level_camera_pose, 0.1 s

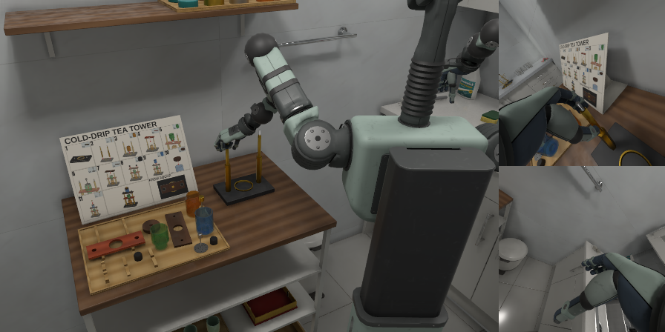R 611 451 1177, 0 100 0, 1 0 100, 81, tips 13 -10 103, 18 89 104, 3 90 105, -11 90 102. L -74 672 1232, -12 93 35, 98 5 19, 34, tips 13 -15 105, 20 -63 106, 5 -62 105, -8 -34 55. Base. Camera 879, 0 52 85, 100 0 0
R653613544500600500501500600081t500500500i500500500m500500500r500500500 L481668558488593535598505519034t500500500i500500500m500500500r500500500 B500500500

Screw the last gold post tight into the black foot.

R653613545 L482674558480587546593502537034t499501500m500500501
